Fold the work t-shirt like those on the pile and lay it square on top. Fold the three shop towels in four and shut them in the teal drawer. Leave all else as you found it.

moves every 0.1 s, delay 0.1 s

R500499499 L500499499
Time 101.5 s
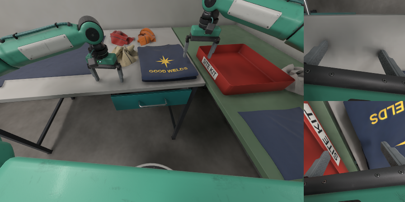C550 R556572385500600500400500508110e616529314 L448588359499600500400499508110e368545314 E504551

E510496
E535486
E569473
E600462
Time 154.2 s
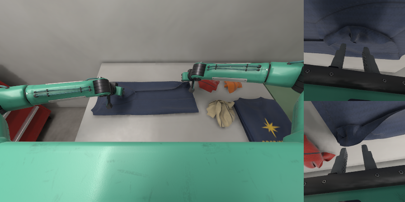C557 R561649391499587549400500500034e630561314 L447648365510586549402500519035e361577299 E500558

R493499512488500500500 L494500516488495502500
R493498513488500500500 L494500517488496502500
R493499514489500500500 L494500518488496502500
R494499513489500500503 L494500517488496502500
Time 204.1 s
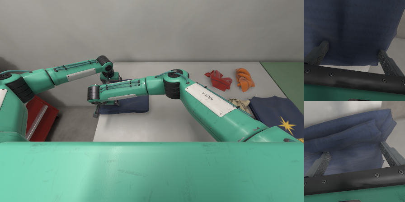C557 R432659347494595532400494499108e526585327 L430658386494599510400494499107e375578314 E500558

R514501501 L514501500
R515501501500499501500 L513501500500499501500
R518501499500497501500 L512501498500496501500
R519501497500495501500 L511501496500494501500
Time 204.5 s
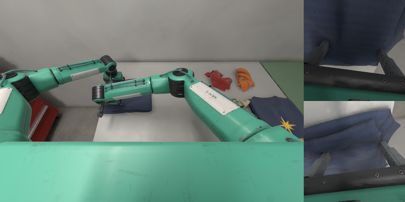C557 R437659348493595532400494498108e531585329 L435658387494599510400494499107e378579316 E500558

R521501496499493500500 L511501494500493501500
R522502496499492500500 L511501494500492501500
R523501495500491501500 L511501493500491501500
R524501495500491501500 L510501492500491500500
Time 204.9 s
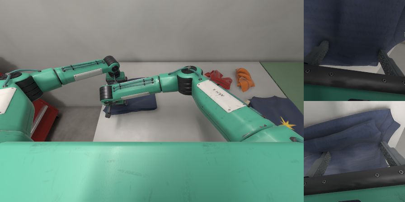C557 R445659347491595530401494488108e541585332 L440658385493599510401494488107e380580317 E500558

R525501495500490500500 L511501491500490500500
R526501495500490500500 L511501491499489501500
R527501495499489501500 L512501490499489501500
R528501495499489501500 L512501489500489501500
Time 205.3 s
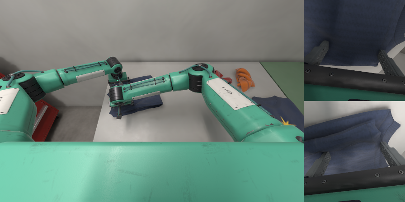C557 R455659345486595529404494474108e552584335 L444658382492599508404494474107e381581317 E500558

R529501495500488500500 L512501488500488501500
R529501495500488500500 L512501487499488501500
R530501496499487501500 L512501487499487501500
R530501496499487501500 L513501487499487501500
